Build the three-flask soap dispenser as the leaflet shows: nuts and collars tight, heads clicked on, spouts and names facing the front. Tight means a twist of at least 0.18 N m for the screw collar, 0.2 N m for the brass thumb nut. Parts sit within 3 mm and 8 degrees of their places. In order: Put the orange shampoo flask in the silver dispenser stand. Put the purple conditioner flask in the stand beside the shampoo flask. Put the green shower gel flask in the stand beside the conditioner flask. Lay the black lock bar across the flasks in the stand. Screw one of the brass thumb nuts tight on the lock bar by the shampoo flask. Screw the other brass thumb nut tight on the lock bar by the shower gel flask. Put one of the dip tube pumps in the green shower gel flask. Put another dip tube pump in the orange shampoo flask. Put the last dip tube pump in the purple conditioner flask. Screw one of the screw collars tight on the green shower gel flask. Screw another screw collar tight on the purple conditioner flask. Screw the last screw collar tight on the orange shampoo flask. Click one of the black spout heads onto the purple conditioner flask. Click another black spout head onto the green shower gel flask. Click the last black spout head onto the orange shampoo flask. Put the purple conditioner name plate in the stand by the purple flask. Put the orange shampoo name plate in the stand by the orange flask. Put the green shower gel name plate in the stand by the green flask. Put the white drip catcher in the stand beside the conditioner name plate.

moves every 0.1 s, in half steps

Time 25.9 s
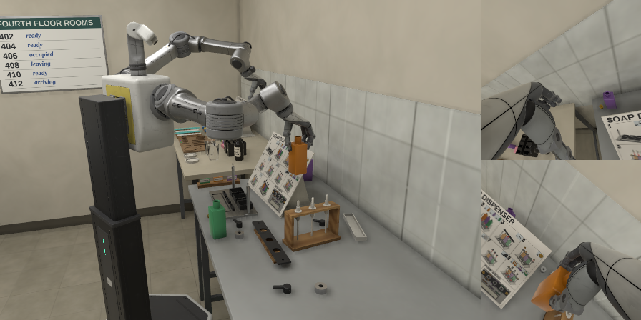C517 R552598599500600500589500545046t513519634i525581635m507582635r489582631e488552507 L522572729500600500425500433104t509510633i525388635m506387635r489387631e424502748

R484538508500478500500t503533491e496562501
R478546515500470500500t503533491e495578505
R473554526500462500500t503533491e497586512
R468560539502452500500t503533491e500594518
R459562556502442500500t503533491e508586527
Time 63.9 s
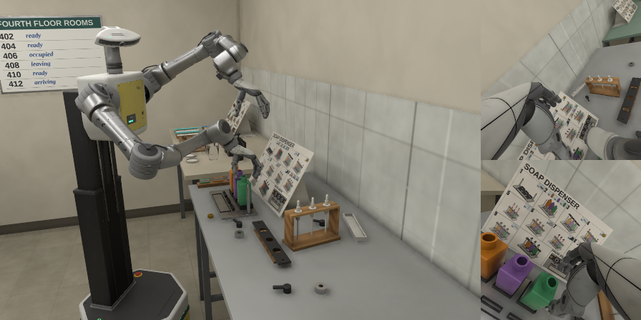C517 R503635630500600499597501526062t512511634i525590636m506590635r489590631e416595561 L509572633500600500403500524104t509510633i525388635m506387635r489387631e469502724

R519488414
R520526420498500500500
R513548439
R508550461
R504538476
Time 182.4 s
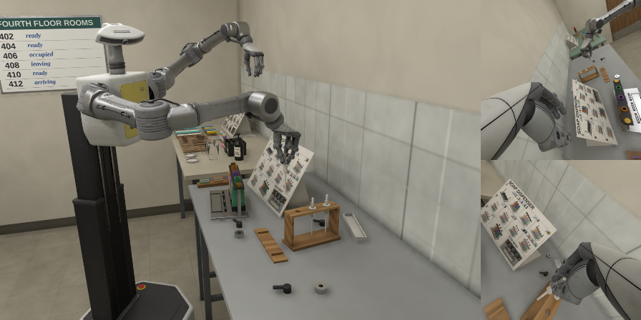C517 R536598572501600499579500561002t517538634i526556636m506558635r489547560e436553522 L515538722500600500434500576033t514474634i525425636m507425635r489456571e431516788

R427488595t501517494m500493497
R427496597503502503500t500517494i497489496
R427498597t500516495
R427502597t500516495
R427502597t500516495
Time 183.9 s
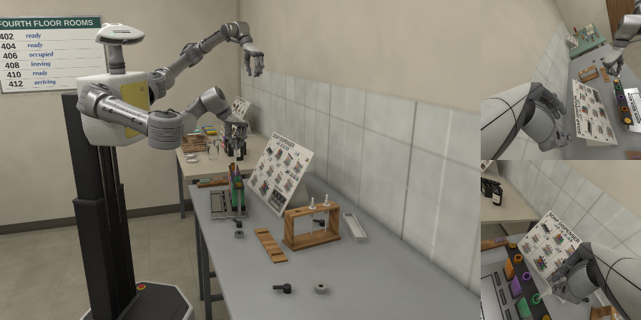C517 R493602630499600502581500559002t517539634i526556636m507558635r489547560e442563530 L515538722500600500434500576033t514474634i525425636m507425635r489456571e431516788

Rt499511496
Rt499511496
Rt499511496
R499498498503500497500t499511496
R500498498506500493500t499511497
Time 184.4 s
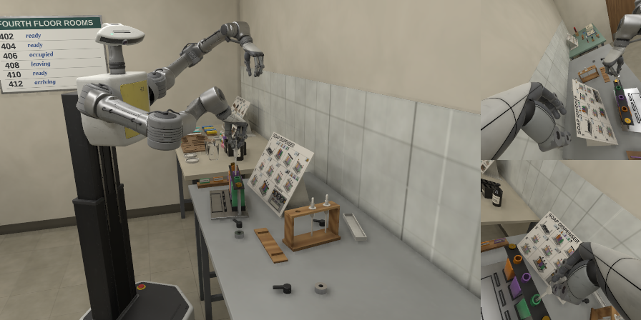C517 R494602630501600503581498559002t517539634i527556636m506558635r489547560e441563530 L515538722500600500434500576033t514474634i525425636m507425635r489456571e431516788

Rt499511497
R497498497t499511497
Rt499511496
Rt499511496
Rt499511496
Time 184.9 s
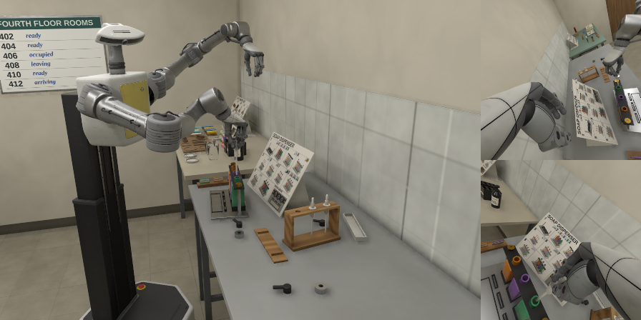C517 R494602630502600505581496559002t517539634i527556636m506558635r489547560e441564529 L515538722500600500434500576033t514474634i525425636m507425635r489456571e431516788

Rt499511497
R498510500t499511497
R498530500500502498500t498511497
R499550498t498511496
R497566497t498511496
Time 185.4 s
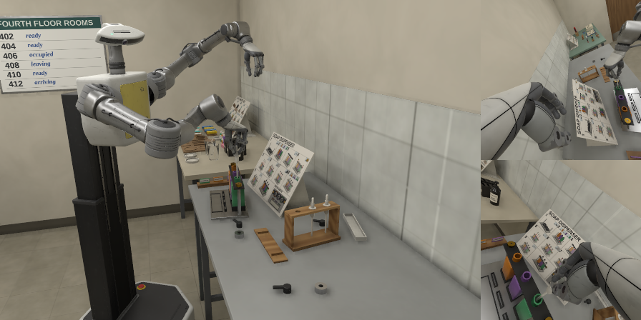C517 R494609630503600505581495558002t517539634i527556636m506558635r489547560e440569530 L515538722500600500434500576033t514474634i525425636m507425635r489456571e431516788

R499570498t498511496
R498568500t498511496
R496558499t498511497e490536506
R497546497t498511497
R496538499t498511497
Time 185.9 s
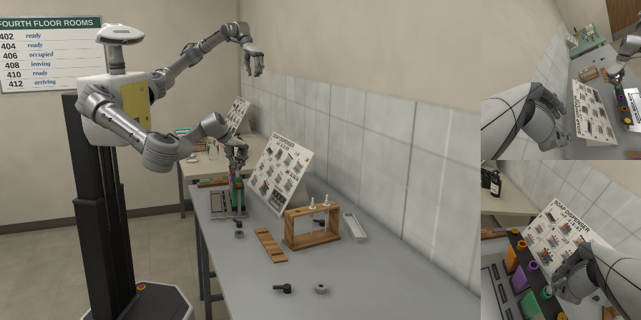C517 R494625630502600505581495558002t517538634i527556636m506558635r489547560e436580531 L515538722500600500434500576033t514474634i525425636m507425635r489456571e431516788

R496538499t498511496
R499534498t498511496
R499526498t498511496
R499514498t498511497
R496506499t498511497
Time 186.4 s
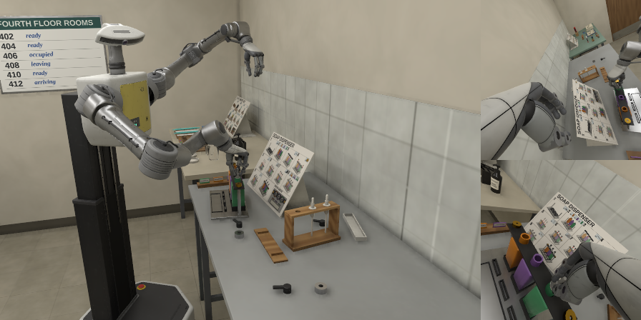C517 R494632630503600505581495558002t517538634i527556636m506558635r489547560e434586532 L515538722500600500434500576033t514474634i525425636m507425635r489456571e431516788

R496500499t498511497
Rt498513496i497492497m500496498
Rt498515495m500495498
Rt499507498i499496499m500497499
Rt500499500i501500500m499500500
Rm500501500
Rt500499500i500501500
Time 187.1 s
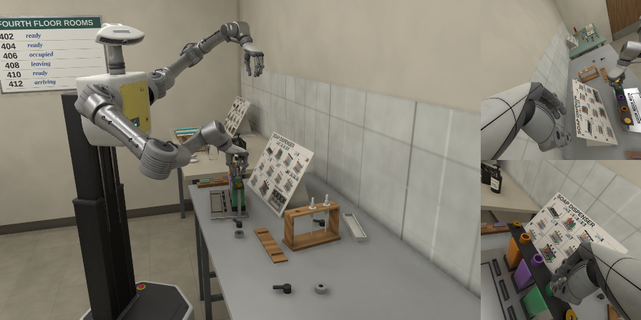C517 R494633630503600505581495558005t516537634i527556636m506559635r489547560e434586532 L515538722500600500434500576033t514474634i525425636m507425635r489456571e432516788

Rt500499500i499501500m500501500
Ri499502500m500502500
Rt499495500i500509501m500506500
Rt499492500i501514499m501512500r500498505
Rt498490500i499518500m501513500r500497507
Rt498490500i499513499m501512500r500497507
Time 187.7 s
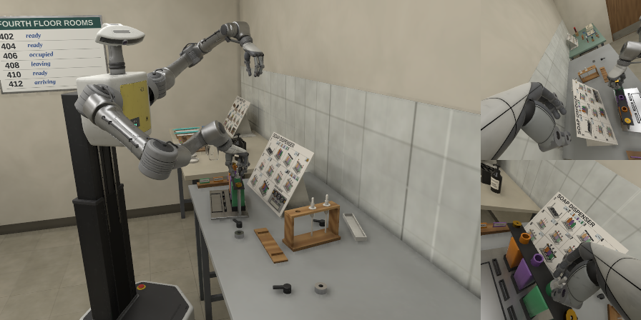C517 R494633630503600505581495558025t515529634i527570636m507570635r489545565e434586532 L515538722500600500434500576033t514474634i525425636m507425635r489456571e432516788

Rt498490499i499510499m500510500r500499506
Rt498490499i500508499m500510500
Rt499494500r500500503
hold
Rt500501500m500501500
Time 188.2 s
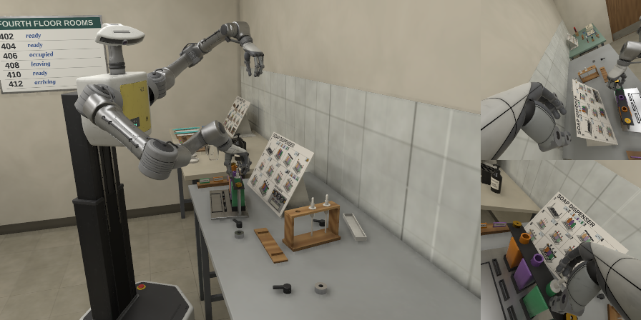C517 R494633630503600505581495558049t513517634i526583635m507583635r489543571e434586532 L515538722500600500434500576033t514474634i525425636m507425635r489456571e431516788

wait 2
Rt500501500
R499486498
R499464498
R513458483500502500500
R535470459498504500500
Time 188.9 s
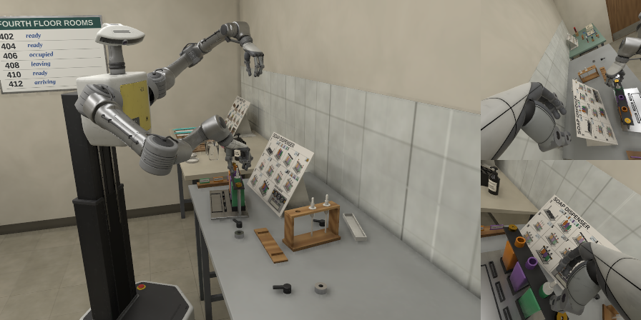C517 R497627627503600504582495558048t513519634i526583635m507583635r489543571e435582531 L515538722500600500434500576033t514474634i525425636m507425635r489456571e431516788

R557486436498506501500
R574496419500508502500e497462479
R579502412500508500500e498464483
R582504411498508500500
R582502411498508500500
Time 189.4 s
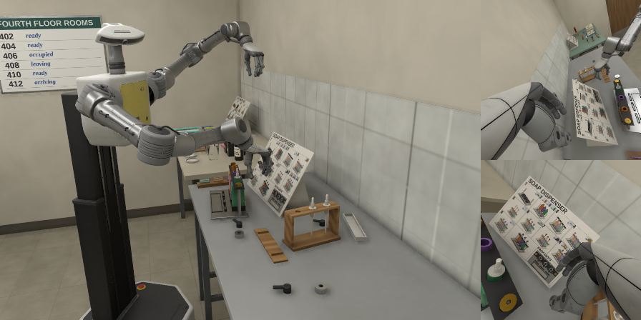C517 R517627606501600503585497552048t513519634i526583635m507583635r489543571e435573526 L515538722500600500434500576033t514474634i525425636m507425635r489456571e431516788

R579502412498508500500
R579502412498508500500
R579502412498508500500
R579502412498508500500
R579502412498510500500
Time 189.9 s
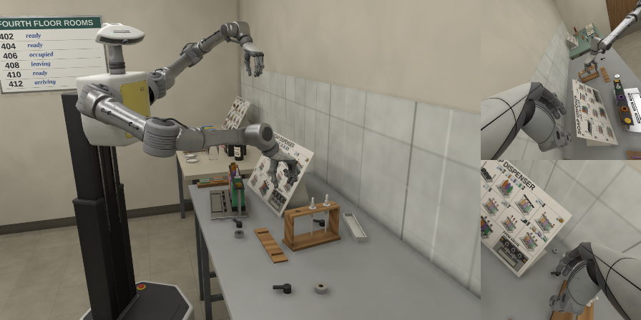C517 R540628583500600502589499546048t513519634i526583635m507583635r489543571e439567528 L515538722500600500434500575033t514474634i525425636m507425635r489456571e431516788

R579502412498510500500
R578502416496508499500
R567500428496506499500
R554500441498506500500
R537500458
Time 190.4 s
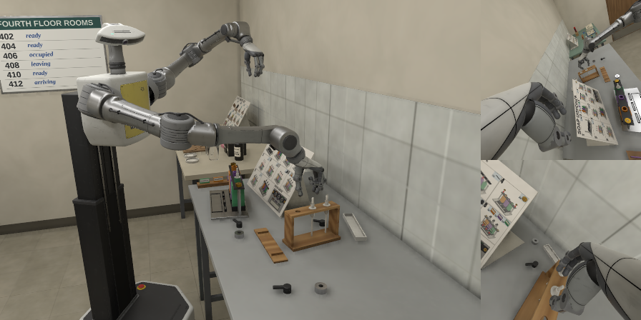C517 R559629564499600501592500540048t513519634i526583635m507583635r489543571e449566541 L515538722500600500434500576033t514474634i525425636m507425635r489456571e431516788

R521500472497502497500
R510500486497502497500
hold
R496498499
hold
hold
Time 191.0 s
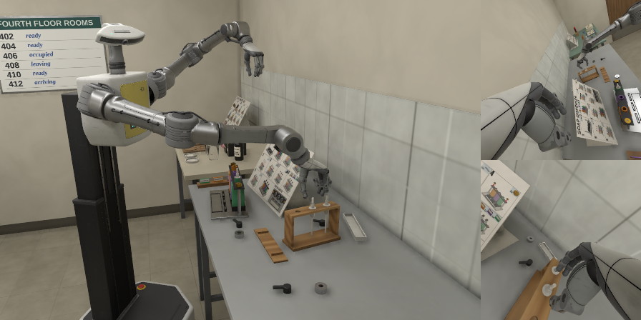C517 R561629561500600500592500539048t513519634i526583635m507583635r489543571e451566546 L515538722500600500434500576033t514474634i525425636m507425635r489456571e431516788

hold
hold
R494498501
hold
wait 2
R494514499t500503500i500497500m500497500
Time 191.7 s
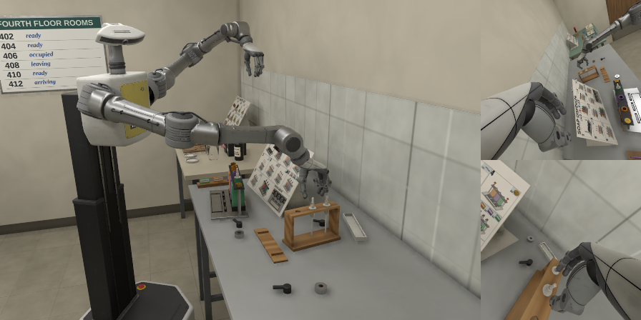C517 R561629561500600500592500539048t513519634i526583635m507583635r489543571e451566546 L515538722500600500434500576033t514474634i525425636m507425635r489456571e431516788

R494530501502500500500t501504500i500496500m500495500
R494536501t501504500i500495500
R494534501t501504500i500496500m500495500
R494526499i500496500m500495500
R494516499t500503500i500496500
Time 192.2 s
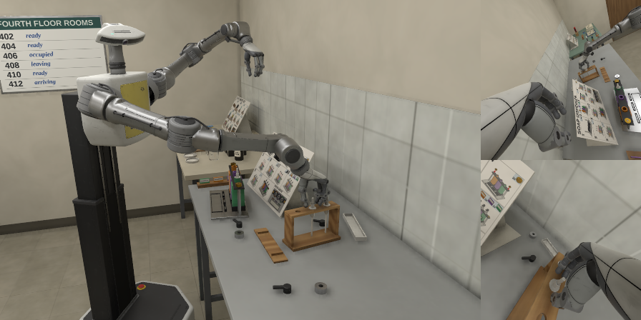C517 R561638561500600500592500540035t514525634i526576635m507575635r489543571e452570549 L515538722500600500434500576033t514474634i525425636m507425635r489456571e431516788

Rt500503500i500496500m500495500
R494500501t500503500i500496500m500495500
Rt501503500i500496500
Rt501503500i500496500m500495500
Rt501504500i500496500m500495500
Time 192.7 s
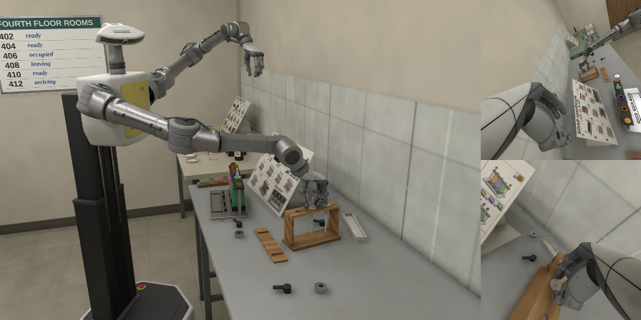C517 R561639561500600500592500540025t515528634i526571635m507569635r489543571e452571550 L515538722500600500434500576033t514474634i525425636m507425635r489456571e431516788

Ri500496500
Rt501504500i500496500m500495500
Rt501503500i500496500m500495500
Rt501504500i500496500m500495500
Ri500496500m500495500
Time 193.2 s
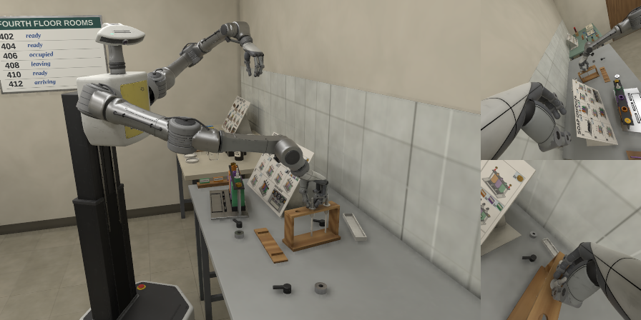C517 R561639561500600500592500540012t516534634i526564635m507561635r489543571e452571550 L515538722500600500434500576033t514474634i525425636m507425635r489456571e431516788

Rt501504500i500496500m500495500
Ri500495500m500495500
Rt501504500i500495500m500500499
Rt500499500i499495500m500501499
Rt500502500i499499500m500497499
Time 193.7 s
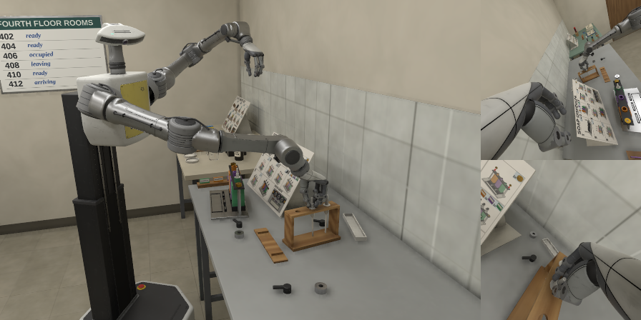C517 R561639561500600500592500540007t516536634i526558636m507559635r489543571e452571550 L515538722500600500434500576033t514474634i525425636m507425635r489456571e431516788

Rt501507498i499497498m500493498r500500498
Rt501513496i499496497m499492497r500500497
Rt501512496i499495498r500500497
Rt501512496m499493497r500500497
Rt501511497r500500497
